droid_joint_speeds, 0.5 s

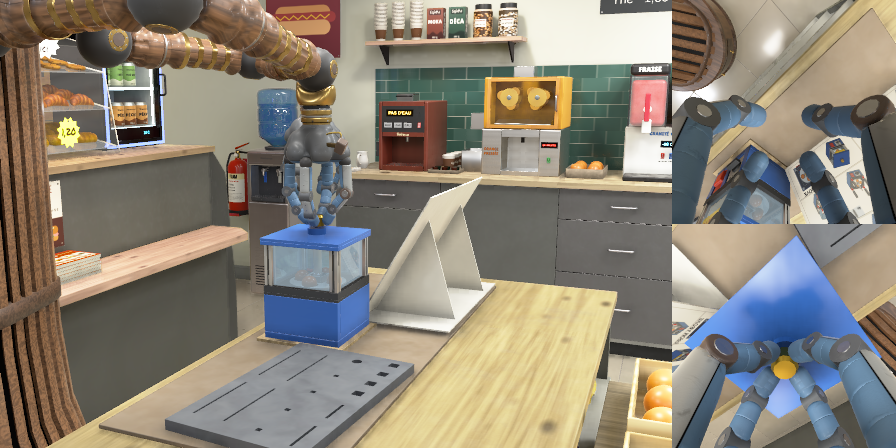R joints 29 93 -103 104 90 -77 -95, 646 -51 248, 0 0 -100, -98 19 0, 20, tips 0 -19 178, 20 -1 178, 0 21 178, -20 0 178. L joints 58 86 -97 120 83 -86 -44, 585 254 259, 0 0 -100, 28 96 0, 56, tips 0 38 179, 38 0 179, 0 -38 179, -38 0 179. Torso joints 513. Base. Camera 890 -1460 493, -14 97 -18, 99 14 -1

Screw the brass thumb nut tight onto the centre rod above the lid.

[0.00, 0.03, -0.01, -0.01, 0.03, 0.01, 1.77, 0.97, 0.000, 0.000, 0.000, 0.002, 0.001, 0.002, -0.001, 0.002, 0.002, -0.002, 0.000, 0.002, 0.00, 0.01, 0.01, 0.00, 0.02, -0.01, 0.00, 0.71, 0.000, 0.000, 0.000, 0.000, 0.000, 0.000, 0.000, 0.000, 0.000, 0.000, 0.000, 0.000, -0.009, 0.000, 0.000, 0.000]
